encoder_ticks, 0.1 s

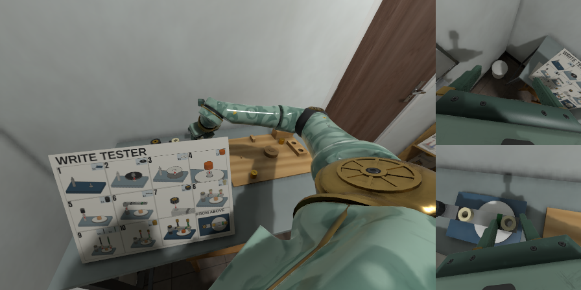R joints 68 64 -64 113 -156 88 31, 548 -339 116, 58 -8 -81, -13 -99 1, 48. L joints 67 119 -16 130 -87 87 0, 320 391 409, 68 -9 -73, -8 -100 5, 110. Torso joints 353. Base. Head -43 41. Camera 123 -57 499, 56 -52 -65, -68 -73 0
2822,2772,1316,3332,269,3051,2397,48,2806,3404,1863,3525,1064,3036,2049,110,353,0,0,2048,1562,2510

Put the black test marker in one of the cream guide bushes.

2855,2783,1325,3344,287,3090,2373,38,2808,3405,1862,3526,1064,3036,2049,110,353,0,0,2048,1562,2510
